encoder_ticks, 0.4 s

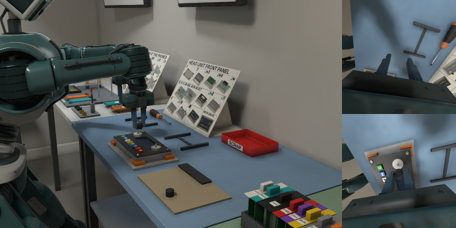R joints 95 -7 -104 77 -81 77 -20, 412 117 89, 0 0 -100, 98 21 0, 23. L joints 69 73 -66 113 86 -96 -37, 403 351 130, 0 1 -100, 97 25 0, 43. Torso joints 384. Base. Camera 180 -1195 507, 25 93 -27, 96 -26 0
3133,1967,862,2927,1121,2919,1826,23,2836,2874,1296,3328,3021,954,1627,43,384,0,0,2048

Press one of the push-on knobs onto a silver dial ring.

3131,1958,862,2917,1121,2920,1828,0,2836,2875,1296,3328,3021,954,1626,43,384,0,0,2048
